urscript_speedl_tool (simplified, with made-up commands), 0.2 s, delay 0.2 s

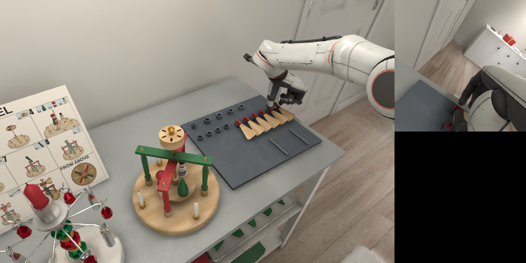R 327 608 798, 0 100 0, 85 0 52, 2, tips 25 49 155, 26 84 156, 9 62 105, -14 57 93, -30 56 85. Base. Camera 644, 1 68 73, 100 -1 0

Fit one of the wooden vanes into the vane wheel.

speedl(in_tool([0.000, 0.000, 0.000, 0.00, 0.00, 0.00]), a=5)
rq_move(255)
set_thumb([0.000, 0.005, 0.000])
set_index([0.005, -0.016, 0.000])
set_middle([0.000, 0.000, 0.000])
set_ring([0.000, 0.000, 0.000])
set_little([0.000, 0.000, 0.000])
set_base([0.000, 0.000, 0.00])
